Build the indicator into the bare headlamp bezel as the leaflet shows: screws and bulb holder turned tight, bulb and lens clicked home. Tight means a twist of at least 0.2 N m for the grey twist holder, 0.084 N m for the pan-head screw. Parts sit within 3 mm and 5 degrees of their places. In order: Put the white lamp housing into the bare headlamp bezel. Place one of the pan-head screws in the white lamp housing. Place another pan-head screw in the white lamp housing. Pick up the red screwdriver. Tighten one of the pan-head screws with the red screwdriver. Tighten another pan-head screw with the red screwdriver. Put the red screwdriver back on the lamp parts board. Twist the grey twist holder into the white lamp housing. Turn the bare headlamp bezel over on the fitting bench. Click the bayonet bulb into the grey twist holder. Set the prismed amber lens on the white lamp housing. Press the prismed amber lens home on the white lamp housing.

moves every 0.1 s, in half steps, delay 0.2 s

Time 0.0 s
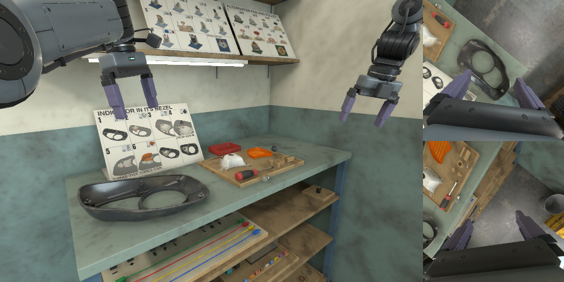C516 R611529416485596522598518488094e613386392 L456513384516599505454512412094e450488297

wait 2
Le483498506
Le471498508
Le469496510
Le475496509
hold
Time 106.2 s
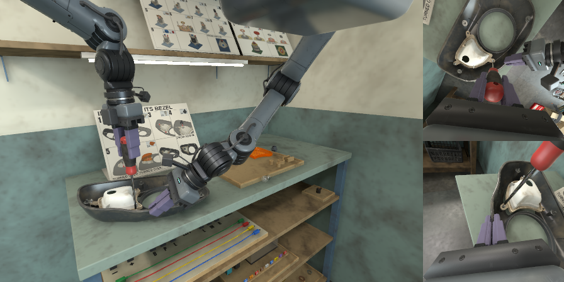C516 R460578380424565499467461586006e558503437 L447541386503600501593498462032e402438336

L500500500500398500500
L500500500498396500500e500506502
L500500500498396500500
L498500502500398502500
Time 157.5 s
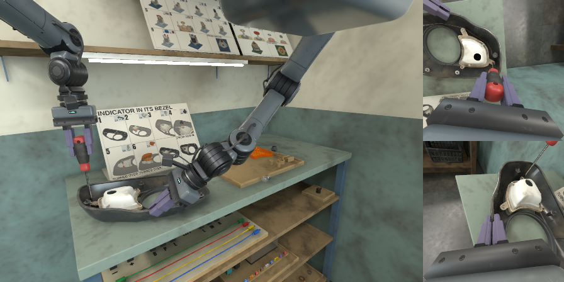C516 R460578380424565499467462586006e558503438 L409544398501600494401500488032e403444336

L498506500502608502500
L498506500500608502500
L496506503500600500500e500486498
Re500502498 L498506500500562500500
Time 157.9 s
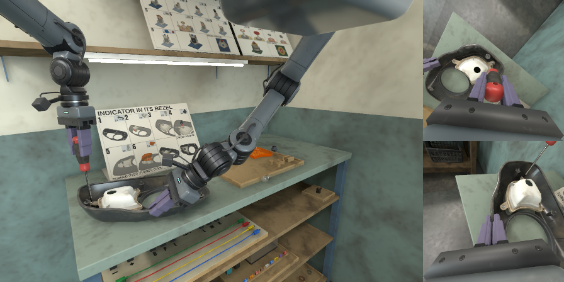C516 R460578380424565499467462586006e558503437 L408544398497600495423501563032e402441337

hold
L500506498502504502500
hold
L500506500
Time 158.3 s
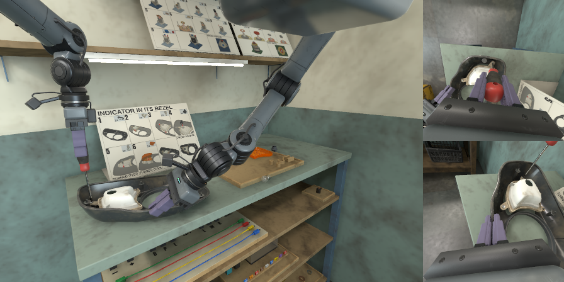C516 R460578380424565499467462586006e558503437 L408544398496600497451501587032e402440336

L500506500500504502500
L500506500500524502500e500496502
L498506500500546502500
L498506502500556500500
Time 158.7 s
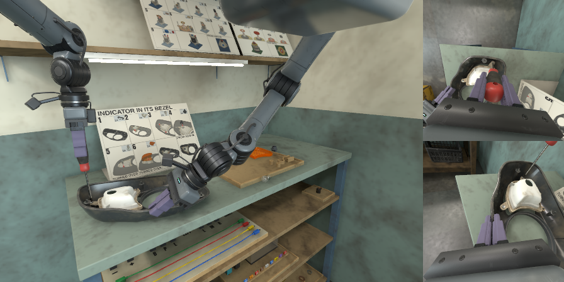C516 R460578380424565499467462586006e558503437 L408544398496600497455501589032e402440336

L498506500500552500500
L500506500502534502500
hold
hold
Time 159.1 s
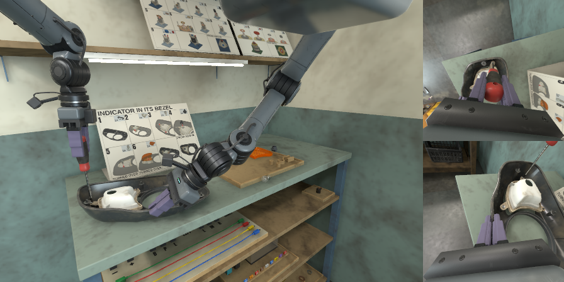C516 R460578380424565499467462586006e558502437 L408544398496600499489501599032e402439336

L500506500500492502500
L500502498500482502500e500498500
L500492498502484502500
L498484498
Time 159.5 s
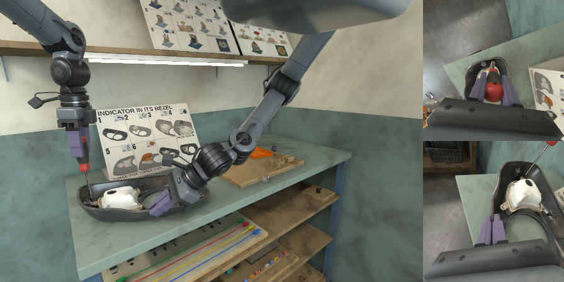C516 R460578380424565499467462586006e558502437 L408544398495600499487501599032e402438336

L498484500
hold
hold
hold
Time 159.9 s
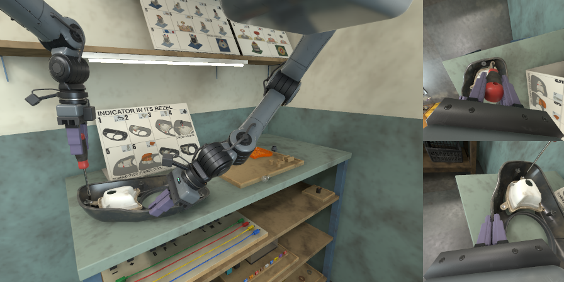C516 R460578380424565499467461586006e558502437 L408541398495600499482500598032e402437335

R500502502502500500518
hold
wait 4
R498498498
hold
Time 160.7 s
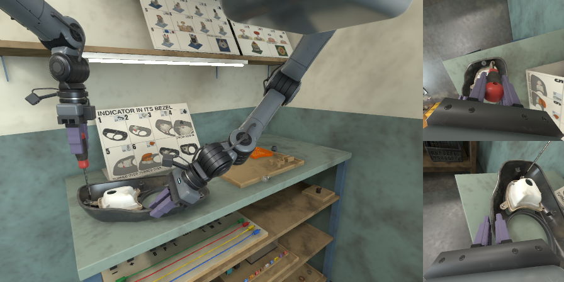C516 R460579380424565500467461586024e558502437 L408541398495600499482500598032e402437335

hold
hold
R501490496
R504476491
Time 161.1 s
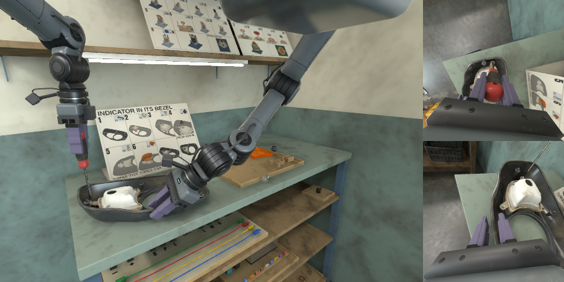C516 R460578380424565500467461586024e558502437 L408541398495600499482500598032e402437335

R507462486 L500492500
R511448483 L500476502
R522446497498506498511 L500456502
R538456527495514495500 L504438501500502500500
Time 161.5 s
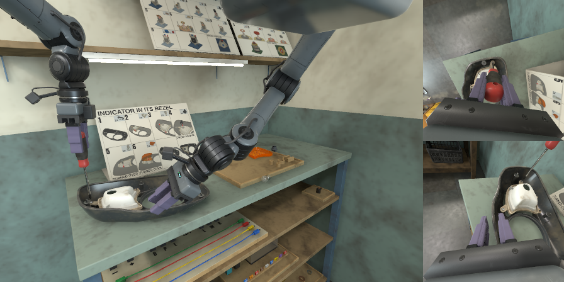C516 R461570377424565500466461586024e558501439 L408539398495600499482500598032e402436334

R553472556490520492500 L522442510507512503500
R563486577488524490500e573494544 L550462524516528507500e499480486
R569496586488526490500e582492542 L574484534524540509500e500492490
R569498588488526490500e585486537 L590500540529548510500e498508492
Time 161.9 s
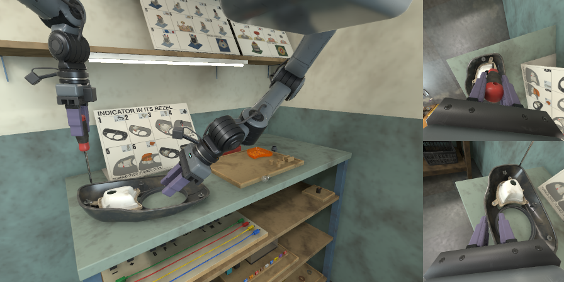C516 R474563390429570507479470593035e569498448 L415527402491599509497491600032e401431331

R567496588488528490500e587480533 L595508544533554512500e500518498
R567496588488528490500e589478526 L599510545533554513500e500522502
R567496586488526490500 L601510542533554513500e499530504
R569496588487526488500 L603510544535554511500e503534504
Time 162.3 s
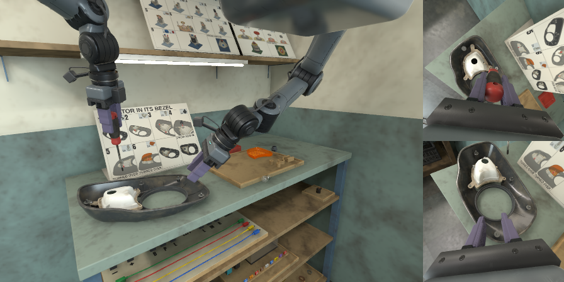C516 R487562407435575513495479598035e588495456 L433528410490594533532472590032e401434331

R569496588487528488500 L601510544535554511500e503536505
R569498586488528490500 L603510542533554513500
R567496586488526490500 L603514542533554513500
R569496588488526490500 L603518542535554511500
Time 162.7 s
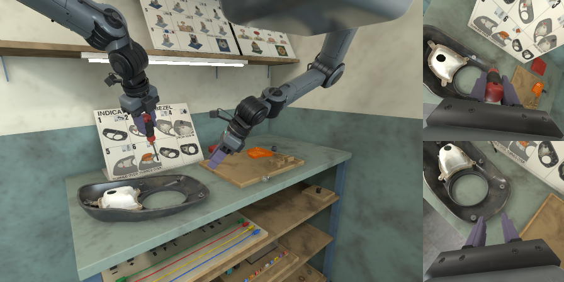C516 R502561427445582518514488598035e607487459 L456531420500582557568458561032e402442334

R569496588487526488500 L600522540535554511500
R569496586487526488500 L600526536533554513500e520558539
R569496588488528490500 L600530536533552513500e525556550
R569496588487528488500 L600534536533552512500e533556559
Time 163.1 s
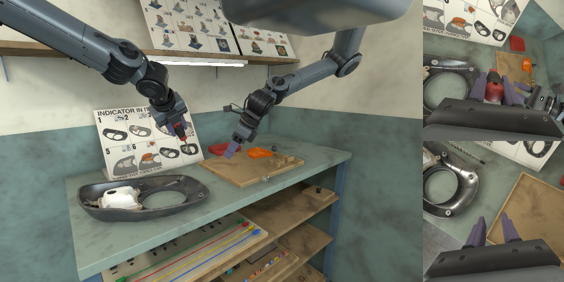C516 R517560446455587520532495595035e620477461 L478535429519567572588456517032e405455340

R569496586487526488500 L599538535533552512500e537554562
R567494584488526490500 L597538535533552512500e544560554
R571496585487526488500 L598542531533552512500e549564547
R570494583487526488500 L598542529533550512500
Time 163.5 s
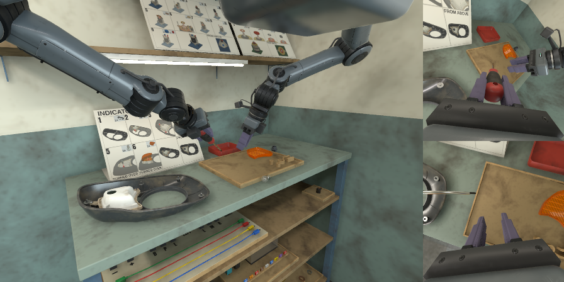C516 R532559465466592519551501586035e627468462 L500543437543552574590466472032e413468353

R569494584488528490500 L598540531533550512500
R569494584488528490500 L598540531531552514500
R569494586487526488500 L589542526529548512500
R569494586487526488500 L576542521524540509500e566538541
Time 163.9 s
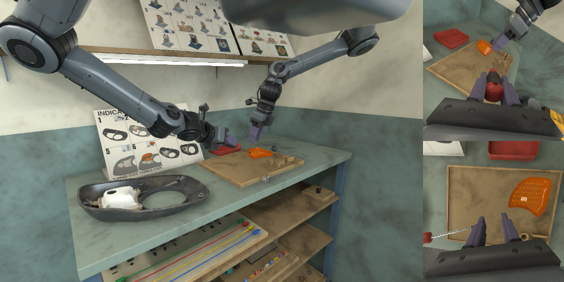C516 R548558484478596516568504573035e631461462 L522552444566540564574485434032e426477366

R568496582488526490500 L554546513518528507500e556538523
R570496581490526490500 L528552506509514504500
R568494582489526488500 L511550502503506504500
R566494582487526488500 L502542500
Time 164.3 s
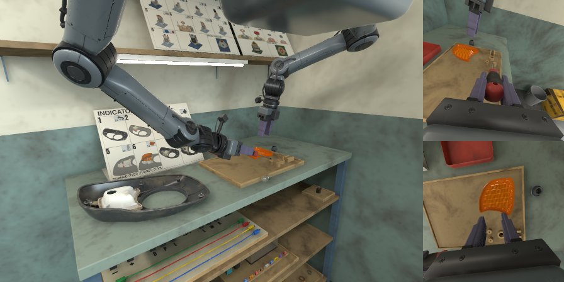C516 R563557502488599510581504558035e631458464 L534562447577536553557499418032e439485373

R566496582488526490500 L498530500500500500500
R565500578490526490500
R551516561492520491500
R528542535495512495500
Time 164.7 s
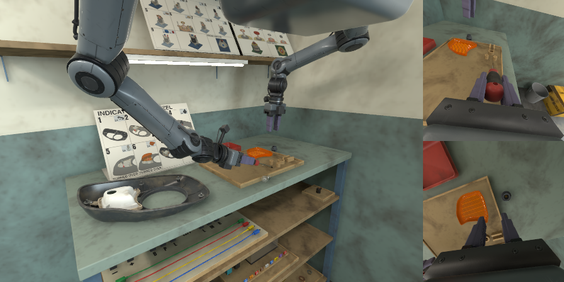C516 R578556520497600502592502540035e624459468 L534568447577535553557499418032e442489373

R511554514497506496500
R505550503
R502534502
hold
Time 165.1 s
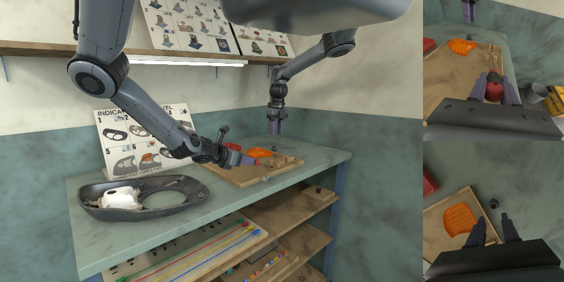C516 R581566525500600499594501534035e615464470 L534568447577535553557499418032e442489373

hold
hold
L498510498500500502508
L495520497
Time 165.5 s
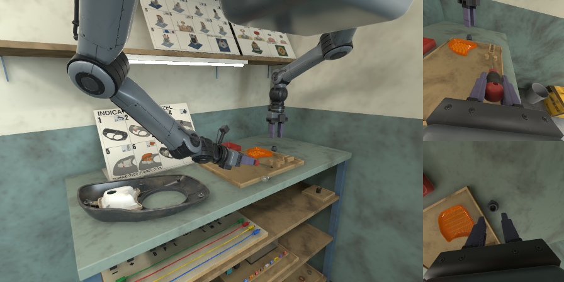C516 R582568525500600500594500535035e615465470 L534568447577535553557499418032e442489373

L492530493
L491534494
L491534494495498505500
L495528495
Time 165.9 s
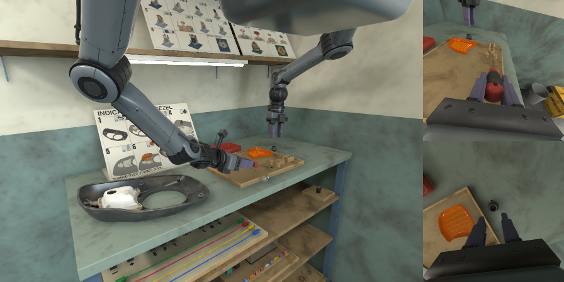C516 R582568525500600500594500535035e615465470 L532574446577536553557500418032e444492371

R500500500 L495530495
L495526497
L496522499
L498514500
